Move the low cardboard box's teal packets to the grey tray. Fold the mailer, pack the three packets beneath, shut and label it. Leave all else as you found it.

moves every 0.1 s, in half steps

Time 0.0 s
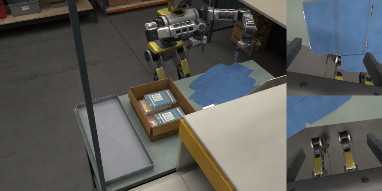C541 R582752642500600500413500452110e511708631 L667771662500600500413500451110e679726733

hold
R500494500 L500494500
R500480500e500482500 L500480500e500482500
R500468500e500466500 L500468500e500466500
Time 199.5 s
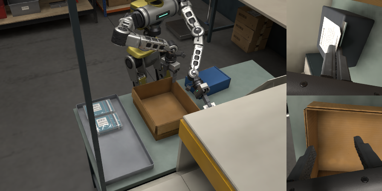C541 R535757585500600500565500424068e467680574 L592776544539544419482590540000e583720652

L504458491
L507444487
L505434488
L501418497501500502500
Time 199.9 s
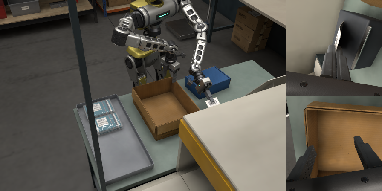C541 R535757585500600500565500424068e467680574 L593762542539544419481590540000e587713652

L495408512
L487414540504498503500
L484428565506496503500e562428528
Re503496501 L493456585506498503500e566442540
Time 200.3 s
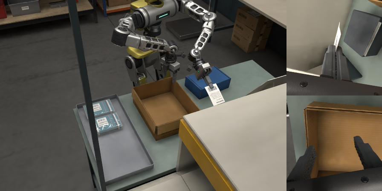C541 R535757585500600500565500424068e467680574 L590745552539547421479588542000e599698656

R505500502500500500460 L504484599505498502500e566462549
R540504511502504499500e539494498 L513498606505496502500
R574506520504510495500e573496498 L511506607506496503500
R592504524503514494500 L513504606506498503500
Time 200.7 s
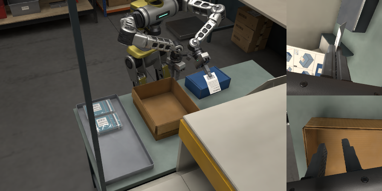C541 R546758588502600502561500421028e476679573 L592744576540551424477586545000e613691667

R592506524503514494500 L512506609506498503500
R592506524504512495500 L511504607506496503500
R591506523504512495500 L513504606505496502500
R592506524503512494500e575506519 L513506606505496502500
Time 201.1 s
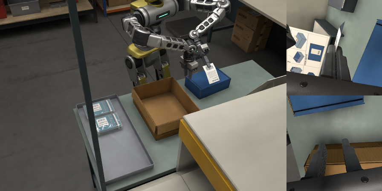C541 R566759593506600504553501415028e494682575 L595744599540554426474584548000e623689681

R584504522503512494500 L511512603506498503500
R552502513503508496500 L508538579504498503500
L506562551503498501500
L501548524
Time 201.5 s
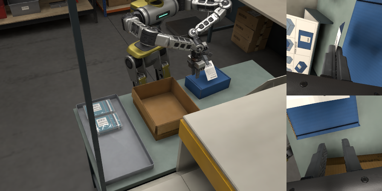C541 R576760596508600506549501413028e504683578 L597753614540557428473582550000e629693692

R497500499499500498500 L500518509
L501504502e498494496
hold
hold
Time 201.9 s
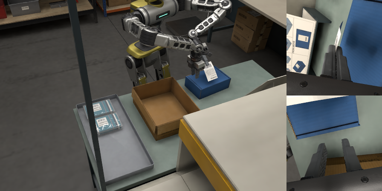C541 R576760596509599505549500413028e504683578 L597754614540557428473582550000e629693692

L500526500501500502500
L500548500
L497542506
R505502502 L491526514
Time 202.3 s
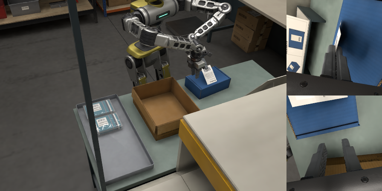C541 R576760596509599505549500413028e504683578 L596761615540557428472582550000e629698691

R532512517 L490524516
R559522535 L490526516
R571526542 L492528515
R573526541e572522543 L493530513
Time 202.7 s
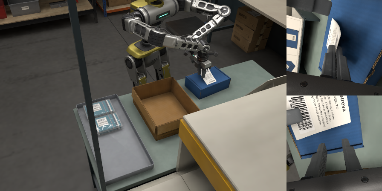C541 R588764603508600505549501413028e515687583 L594767619540557428472582550000e628703691

R570526540 L494530510
R567524537 L496526509e494514492
R542514523 L497524508
R514504509 L497518504
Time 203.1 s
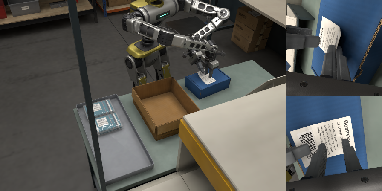C541 R600769609508600505549500413028e527692593 L593773621540557428472582550000e627707690

R500500500 L498512501
R500504500 L498508501
R499526498
R499550498
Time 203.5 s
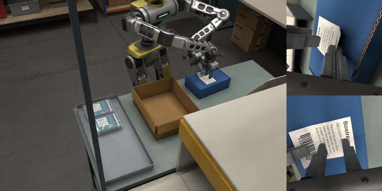C541 R599773609509600505549500413028e528694593 L593774621540557428472582550000e627708690

R500550500
R501534502 L500498500500500500514
R498520501 L501494497
L500492500
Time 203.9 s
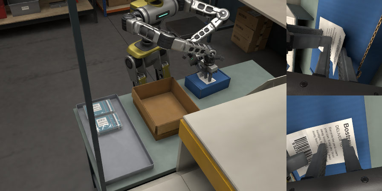C541 R600777609509599504549499413027e528698593 L593774620540557428472582550014e627708690

L490486516
L482482534
L480484540
L487486540503498501526
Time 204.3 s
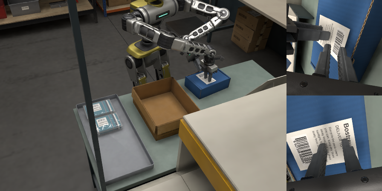C541 R600777609509599504549499413027e528698593 L589770628540557429472582550014e628708692

L527488547519498510500e524452551
R497514499 L569488554537500519500e536424608
R496496505 L588488560544500524500
R492476511 L588486560543500527500
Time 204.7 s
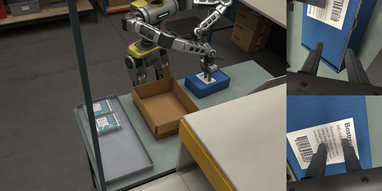C541 R599776610509600505549500413028e528697593 L604768640531579447462561569040e634695711

R484468526e492470493 L585482559542500525500e498458616
R476478537 L577482557540500524500
R480506535 L546490537524500517500
R487526523
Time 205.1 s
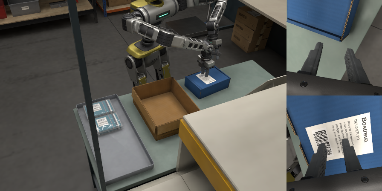C541 R595774617509599505549500413028e527693592 L617764649518592466454538580040e633688730

R492534511
R497530504 L500502500502500499500
R501516502
R501510502
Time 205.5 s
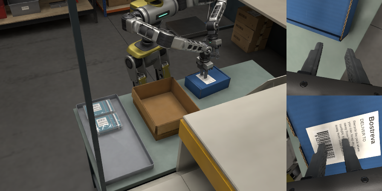C541 R594777618509599504549499413027e527695592 L617764649519593467455538581040e633687730

R500478500e497478499
R496442500503498501532
R478422493
R457430486
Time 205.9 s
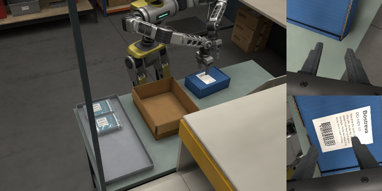C541 R591765617509599505550500413059e524688590 L617764649519593467455538581040e633688730

R440448480
R427464477e432462461
R423470477e430464465
R420472476e427470468
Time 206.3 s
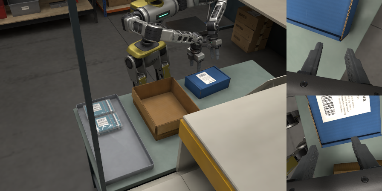C541 R575756612509599505549500413059e510679582 L617764649519593467455538581040e633687730

R420472476
R427474477
R454484486
hold
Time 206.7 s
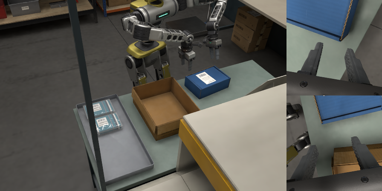C541 R563752608509599505549500413059e495675577 L617764649519593467455538581040e633687730

hold
hold
L516474510500500500530
L533448519
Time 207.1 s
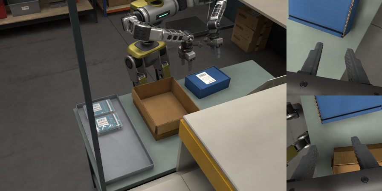C541 R563752608509599505550500413059e495675577 L620761651519593467454538581054e632687732

L539440523
R500500500 L539440523
L539440523
L535446520
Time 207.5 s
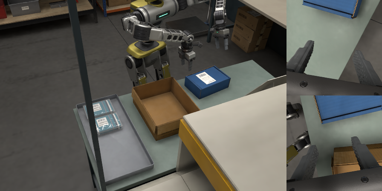C541 R563752608509599505550500413059e495675577 L628747656518593467455538581070e629686744

L522466511
hold
hold
L500502500
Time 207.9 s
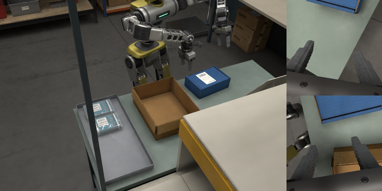C541 R563752608509599505550500413059e495675577 L630744657518593467454538581070e628686746

hold
hold
L500500500
hold
